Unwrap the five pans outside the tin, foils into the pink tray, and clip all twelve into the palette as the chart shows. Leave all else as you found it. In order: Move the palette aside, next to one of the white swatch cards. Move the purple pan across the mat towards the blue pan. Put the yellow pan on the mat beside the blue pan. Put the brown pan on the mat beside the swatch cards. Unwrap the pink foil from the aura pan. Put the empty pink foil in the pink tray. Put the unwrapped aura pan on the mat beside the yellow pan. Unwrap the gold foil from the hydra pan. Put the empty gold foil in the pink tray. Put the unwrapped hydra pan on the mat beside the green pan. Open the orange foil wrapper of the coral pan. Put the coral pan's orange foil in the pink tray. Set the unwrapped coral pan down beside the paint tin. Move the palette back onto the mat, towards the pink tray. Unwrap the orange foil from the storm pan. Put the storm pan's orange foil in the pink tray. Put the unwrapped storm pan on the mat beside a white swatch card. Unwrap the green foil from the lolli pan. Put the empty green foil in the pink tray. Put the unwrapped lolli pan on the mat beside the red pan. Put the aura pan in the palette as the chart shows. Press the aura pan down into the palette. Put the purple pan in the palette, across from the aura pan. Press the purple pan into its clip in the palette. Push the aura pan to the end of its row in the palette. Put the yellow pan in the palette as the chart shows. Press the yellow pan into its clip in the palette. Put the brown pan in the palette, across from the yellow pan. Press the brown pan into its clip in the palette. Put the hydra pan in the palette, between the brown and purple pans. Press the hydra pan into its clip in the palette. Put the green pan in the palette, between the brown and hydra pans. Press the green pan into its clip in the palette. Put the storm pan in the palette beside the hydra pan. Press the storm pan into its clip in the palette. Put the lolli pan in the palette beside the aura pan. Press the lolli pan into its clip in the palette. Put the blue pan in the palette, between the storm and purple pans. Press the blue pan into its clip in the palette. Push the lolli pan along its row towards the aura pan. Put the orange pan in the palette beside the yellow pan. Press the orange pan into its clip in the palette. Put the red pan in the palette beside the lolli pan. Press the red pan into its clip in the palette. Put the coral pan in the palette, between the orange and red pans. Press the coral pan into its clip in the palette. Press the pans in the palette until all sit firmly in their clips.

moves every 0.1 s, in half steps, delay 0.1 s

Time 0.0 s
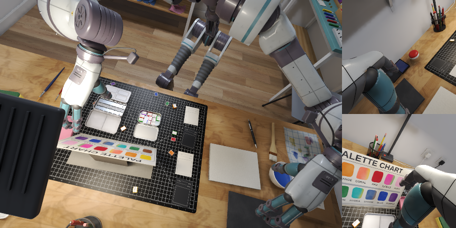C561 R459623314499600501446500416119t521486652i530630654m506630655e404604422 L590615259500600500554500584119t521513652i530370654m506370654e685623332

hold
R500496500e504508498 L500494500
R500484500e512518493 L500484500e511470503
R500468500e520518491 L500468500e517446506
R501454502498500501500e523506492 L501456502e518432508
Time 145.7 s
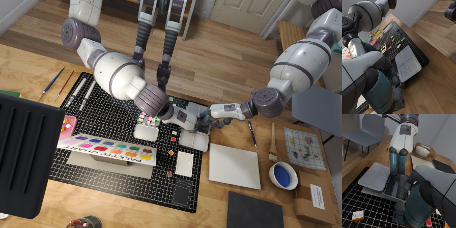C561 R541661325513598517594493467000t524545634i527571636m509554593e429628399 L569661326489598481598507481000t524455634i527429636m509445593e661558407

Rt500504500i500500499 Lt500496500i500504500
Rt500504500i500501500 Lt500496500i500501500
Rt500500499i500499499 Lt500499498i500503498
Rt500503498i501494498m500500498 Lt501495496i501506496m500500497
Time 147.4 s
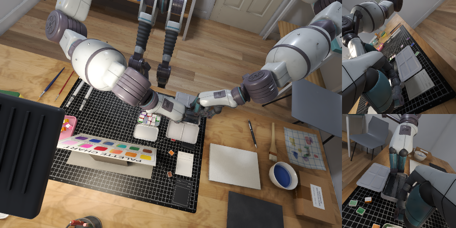C561 R524647327511598517596494472000t524549633i528566635m509554580e415623400 L552647331490598481599507487000t524451633i528434636m509445579e660555405

R418498513 L418498518i502510494
R419498515 L418500518e469506453
R419498515 L418502518i502511493e468502451
R419498515 L419500515
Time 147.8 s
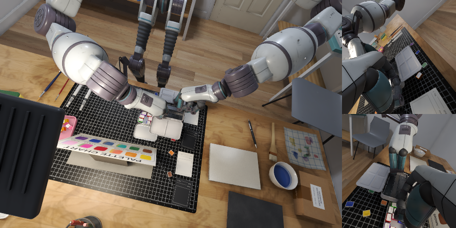C561 R507647330511598518596494472000t524549633i528566635m509556578e403623407 L535647334490598481599507487000t524451633i528434636m509444579e655558397

R419500515 L418500518
R418498513 L418498518
R419498515 L418500518t502492496i502510494
R419498515 L420500517t502491496e453506448
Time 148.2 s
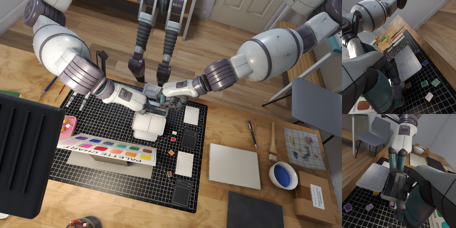C561 R490647333511598518596494472000t524549633i528566635m509556578e391623414 L519647338490598481599507487000t524451633i528434636m509444579e647559386

R418498513 L420500517
R418498513 L420498517
R419500515 L418500518t502491495i502511493
R419500515 L420500517e444514453
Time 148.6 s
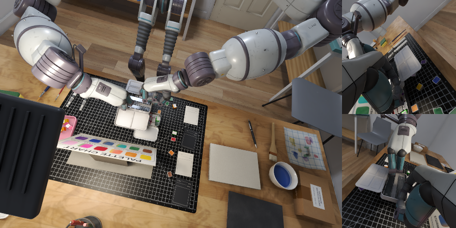C561 R474647336512598518596494472000t524549633i528566635m509556578e381621422 L502647341490598481599507487000t524451633i528434636m509444579e637561376

R423510513 L425512516
R431526511 L433528514i502510494
R448546510 L449548512i503511493
R464554506500500500500e487504526 L467556507
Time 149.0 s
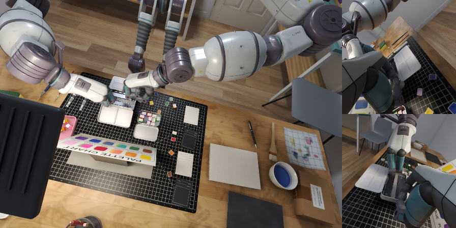C561 R458650339512598518596494472000t524549633i528566635m509556578e374619430 L486649344490598481599507487000t524451633i528434636m509444579e625566366

R483552502 L484552504
R490538499 L497542506500502500500
R495520496 L504526507
hold
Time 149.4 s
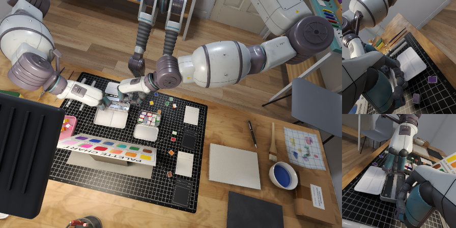C561 R453660340512598518596493473000t524550632i528566636m509556578e372621434 L481659345490598481599508488000t527452633i536435636m509444579e620573364

hold
R500500500500500500500 L500500500500500500500
Lt501489494i494511492
hold
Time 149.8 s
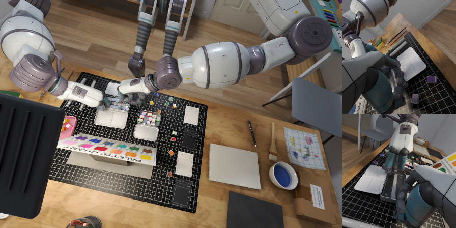C561 R453661341512598518596493473000t524550632i528566636m509556578e372621435 L481659345490598481599508489000t526453633i536435636m509444579e620574365

hold
Lt503488494i499508494
hold
Rt501505498i501494496 Lt502493496i500505497
